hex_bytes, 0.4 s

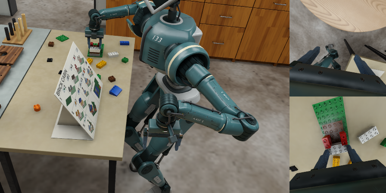R -222 973 1603, 0 100 0, 100 0 2, 56. L 142 844 718, 1 100 0, -100 1 -1, 110. Base. Camera 1802, 6 64 76, 100 -10 0

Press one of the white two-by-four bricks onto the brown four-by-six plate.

8058048CF800800800936800800800800800800000800800800
